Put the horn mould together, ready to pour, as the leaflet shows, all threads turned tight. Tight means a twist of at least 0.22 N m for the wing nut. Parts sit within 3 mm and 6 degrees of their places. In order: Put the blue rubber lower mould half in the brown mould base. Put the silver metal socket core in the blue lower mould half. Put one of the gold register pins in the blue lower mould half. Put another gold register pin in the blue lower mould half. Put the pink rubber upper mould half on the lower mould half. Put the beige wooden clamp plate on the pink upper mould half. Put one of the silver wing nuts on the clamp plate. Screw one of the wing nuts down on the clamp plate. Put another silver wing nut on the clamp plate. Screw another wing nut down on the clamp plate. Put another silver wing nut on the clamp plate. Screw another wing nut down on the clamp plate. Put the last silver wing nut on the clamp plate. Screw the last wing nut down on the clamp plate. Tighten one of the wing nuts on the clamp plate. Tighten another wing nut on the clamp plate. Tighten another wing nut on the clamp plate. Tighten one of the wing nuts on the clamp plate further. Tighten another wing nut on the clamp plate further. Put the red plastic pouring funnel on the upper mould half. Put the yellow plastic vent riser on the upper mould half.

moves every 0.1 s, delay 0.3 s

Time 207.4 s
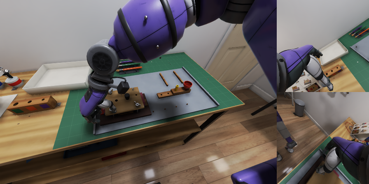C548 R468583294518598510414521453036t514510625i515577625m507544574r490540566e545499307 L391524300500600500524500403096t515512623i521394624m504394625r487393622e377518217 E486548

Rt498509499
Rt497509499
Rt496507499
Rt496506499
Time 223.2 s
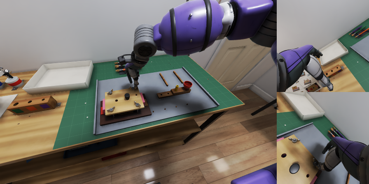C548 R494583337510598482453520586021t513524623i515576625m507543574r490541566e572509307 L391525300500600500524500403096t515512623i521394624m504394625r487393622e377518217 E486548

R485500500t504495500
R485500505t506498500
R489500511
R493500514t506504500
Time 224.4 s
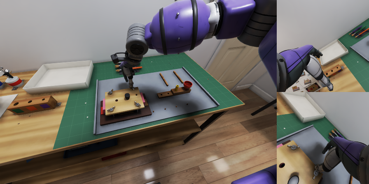C548 R489583341510598482453521586028t522517625i515576625m507543574r490541566e566510309 L391525300500600500524500403096t515512623i521394624m504394625r487393622e377518217 E486548

R504501485t495495500
R498501485t497493500
R491501487t499492500
R487500491t502492500
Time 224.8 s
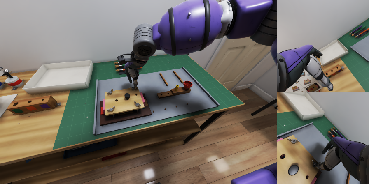C548 R494583338510598482453520586020t514524624i515576625m507543574r490541566e571509307 L391525300500600500524500403096t515512623i521394624m504394625r487393622e377518217 E486548

R485500497
R485500502t505496500
R487500508t507499501
R490499512
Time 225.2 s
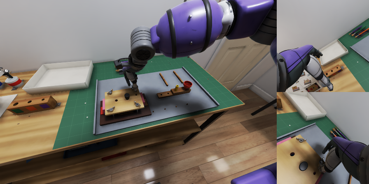C548 R491583333510598482453521586027t509518624i515576625m507543574r490541566e569509308 L391524300500600500524500403096t515512623i521394624m504394625r487393622e377518217 E486548

R496499515t506505501
R501500515t504508500e499499500
R507500514t502510500
R512500511t499510499
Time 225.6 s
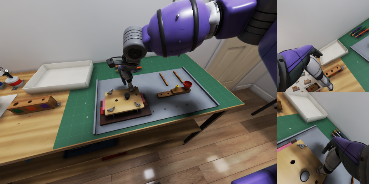C548 R486583335510598482453521586036t514509624i515576625m507543574r490541566e564509309 L391524300500600500524500403096t515512623i521394624m504394625r487393622e377518217 E486548

R516500506t496508499
R517500500t495505499
R515501494t493502500
R512501490t493499500
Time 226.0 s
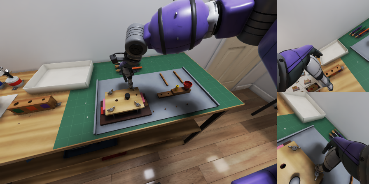C548 R487583340510598482453521586031t521514625i515576625m507543574r490541566e566510309 L391525300500600500524500403096t515512623i521394624m504394625r487393622e377518217 E486548

R506501486t494496500
R501501484t496494501
R495501486t498492501
R490500489t500492501e490496502
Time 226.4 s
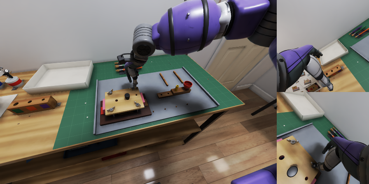C548 R493583339510598482453520586021t516524624i515576625m507543574r490541566e571510308 L391525300500600500524500403096t515512623i521394624m504394625r487393622e377518217 E486548

R486500494t502493501e486496503
R484500499t504494501e484499504
R485500505t506497500e486501504
R488499510t507500500e488500503
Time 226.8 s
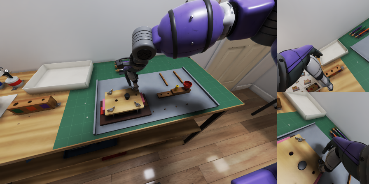C548 R492583333510598482453521586026t510519624i515576625m507543574r490541566e570509308 L391525300500600500524500403096t515512623i521394624m504394625r487393622e377518217 E486548

R495499513t507503500
R500499514t505506500
R501500509t503508500
R501500504t500510500
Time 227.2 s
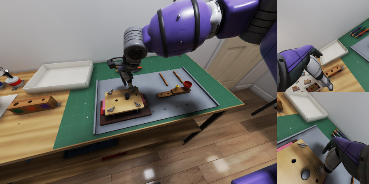C548 R486583335510598482453521586035t513510624i515576625m507543574r490541566e564509309 L391525300500600500524500403096t515512623i521394624m504394625r487393622e377518217 E486548

Rt498510499
Rt497509499
Rt496507499
Rt496506499
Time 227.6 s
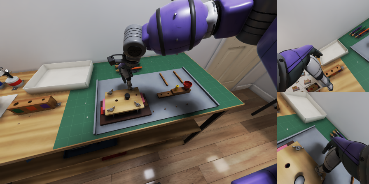C548 R486583338510598482453521586032t519512625i515576625m507543574r490541566e564509309 L391524300500600500524500403096t515512623i521394624m504394625r487393622e377518217 E486548

Rt496504499
Rt496503500
Rt496502500
Rt496502500
